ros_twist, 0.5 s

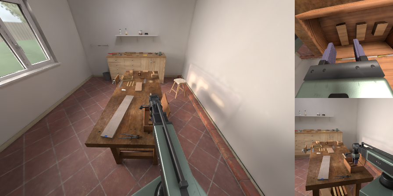R 534 -195 96, 0 0 -100, 91 -43 0, 49. Base. Camera 33 128 707, 72 -39 -57, -47 -88 0

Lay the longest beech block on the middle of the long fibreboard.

twist: {linear: {x: 0.000, y: 0.000, z: -0.097}, angular: {x: 0.00, y: 0.00, z: 0.00}}
gripper: {position: 0.049}
cmd_vel: {linear: {x: 0.000, y: 0.000}, angular: {z: 0.000}}
